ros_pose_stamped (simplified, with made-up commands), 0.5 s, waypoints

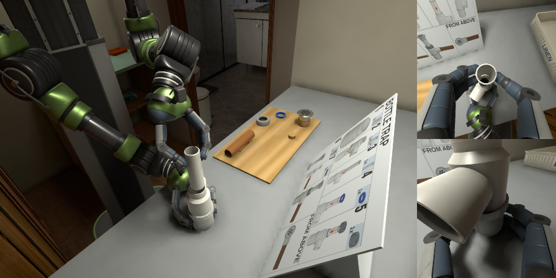R 527 108 25, 95 -9 -30, -10 -99 -1, 49, tips 0 -33 145, 12 33 146, -12 34 146. L 532 107 221, 63 -2 -78, -4 -100 0, 24, tips 0 20 145, 12 -20 146, -12 -21 147. Base. Camera 890 -50 544, -70 40 -59, 55 83 -10
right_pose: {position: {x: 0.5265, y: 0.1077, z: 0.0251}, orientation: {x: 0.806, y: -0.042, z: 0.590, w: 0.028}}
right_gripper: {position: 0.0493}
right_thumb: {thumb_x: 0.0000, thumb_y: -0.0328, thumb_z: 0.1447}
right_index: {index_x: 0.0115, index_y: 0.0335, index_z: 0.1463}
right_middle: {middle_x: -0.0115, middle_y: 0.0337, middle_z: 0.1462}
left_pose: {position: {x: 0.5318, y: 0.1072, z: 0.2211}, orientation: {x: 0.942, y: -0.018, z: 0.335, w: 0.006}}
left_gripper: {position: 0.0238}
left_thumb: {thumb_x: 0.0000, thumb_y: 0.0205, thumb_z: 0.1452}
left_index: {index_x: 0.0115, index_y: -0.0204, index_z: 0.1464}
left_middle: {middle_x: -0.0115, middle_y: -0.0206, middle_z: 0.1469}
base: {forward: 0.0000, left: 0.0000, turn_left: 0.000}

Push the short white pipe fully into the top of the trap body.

right_pose: {position: {x: 0.5265, y: 0.1076, z: 0.0246}, orientation: {x: 0.806, y: -0.042, z: 0.589, w: 0.028}}
right_gripper: {position: 0.0347}
right_thumb: {thumb_x: 0.0000, thumb_y: -0.0010, thumb_z: 0.1329}
right_index: {index_x: 0.0115, index_y: 0.0054, index_z: 0.1383}
right_middle: {middle_x: -0.0115, middle_y: 0.0065, middle_z: 0.1390}
left_pose: {position: {x: 0.5283, y: 0.1052, z: 0.2110}, orientation: {x: 0.943, y: -0.021, z: 0.332, w: 0.006}}
left_gripper: {position: 0.0093}
left_thumb: {thumb_x: 0.0000, thumb_y: 0.0082, thumb_z: 0.1411}
left_index: {index_x: 0.0115, index_y: -0.0110, index_z: 0.1436}
left_middle: {middle_x: -0.0115, middle_y: -0.0094, middle_z: 0.1436}
base: {forward: 0.0002, left: 0.0001, turn_left: 0.000}
